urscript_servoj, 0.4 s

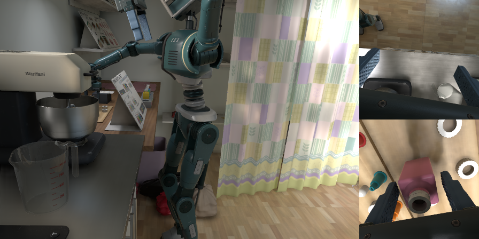R joints 85 62 -110 75 -85 65 125, 483 -455 919, 0 0 -100, -92 38 0, 62. L joints -13 141 6 76 -48 107 -31, 363 484 1326, -29 13 -95, 42 91 0, 110. Torso joints 494. Base. Camera 531 1241 1321, -34 -89 -30, -94 34 5
servoj([1.4891, 1.0849, -1.9284, 1.3102, -1.4913, 1.1426, 2.1784]) # right
rq_move(111) # right
servoj([-0.2326, 2.4648, 0.1021, 1.3272, -0.8424, 1.8718, -0.5328]) # left
rq_move(0) # left
set_torso([0.494])
set_base([0.000, 0.000, 0.0000])

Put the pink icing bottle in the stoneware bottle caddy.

servoj([1.4874, 1.0853, -1.9283, 1.3096, -1.4919, 1.1396, 2.1773]) # right
rq_move(178) # right
set_base([0.000, 0.000, -0.0001])
